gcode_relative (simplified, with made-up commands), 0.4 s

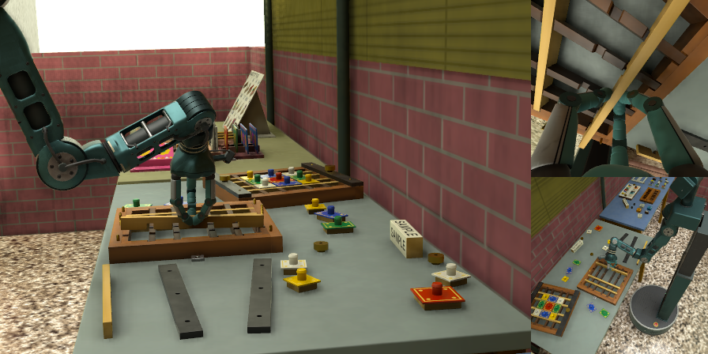R 432 126 65, -5 5 -100, -3 -100 -5, 5, tips 0 -21 151, 5 3 152, -5 3 152. Base. Camera 335 -1408 438, 16 97 -19, 99 -17 -3

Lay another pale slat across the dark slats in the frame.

G91 G1 X2.8 Y0.1 Z-7.7 A0.0 B0.0 C0.0 S17.5
